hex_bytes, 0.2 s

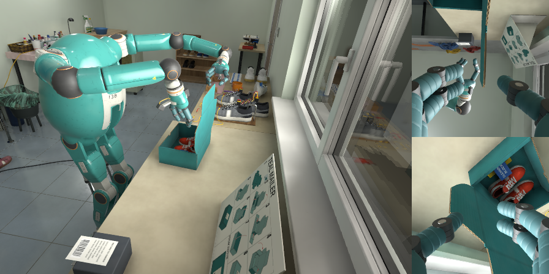R -57 435 886, 19 92 34, -62 -15 77, 38, tips 0 -28 146, 12 27 147, -12 27 147. L 70 377 1209, -23 43 -87, 97 0 -25, 38, tips 0 28 145, 12 -27 147, -12 -27 146. Base. Camera 1476, 3 49 87, 100 -6 0

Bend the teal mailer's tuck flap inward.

7BB7777CE75882C66AB2A800800800800800800800800800800800800800800800B28800800800800800800800800800800800800
